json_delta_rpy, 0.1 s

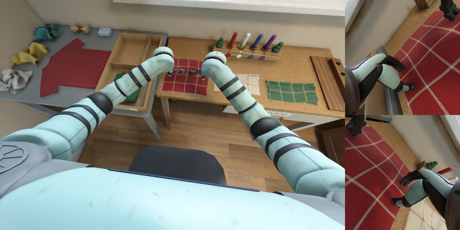R 584 -88 779, -2 -3 -100, 100 -4 -2, 46, tips 13 11 104, 18 68 105, 4 71 105. L 588 86 778, -2 2 -100, -100 0 2, 46, tips 13 -11 104, 18 -67 105, 3 -70 104. Base. Head 7 59. Camera 141 9 1309, 36 6 -93, 12 -99 -2

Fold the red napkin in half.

{"right": {"position": {"x": 2.4, "y": -0.2, "z": 1.6}, "rotation": {"roll": -0.2, "pitch": 0.2, "yaw": 0.1}, "grip": 0.56}, "left": {"position": {"x": 1.9, "y": -0.2, "z": 1.0}, "rotation": {"roll": 0.2, "pitch": 0.0, "yaw": 0.2}, "grip": 0.56}}
